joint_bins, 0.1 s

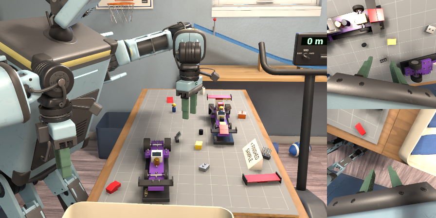R joints 124 70 -84 137 104 -98 10, 333 -283 144, 0 0 -100, 85 -53 0, 38. L joints 132 53 -103 121 -79 86 64, 421 233 116, 1 0 -100, -3 -100 0, 49. Torso joints 437. Base. Camera 857 -782 528, -44 83 -34, 89 46 -1

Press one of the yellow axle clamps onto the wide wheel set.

128 128 128 128 128 128 128 87 133 143 124 128 127 131 135 114 128 128 128 128
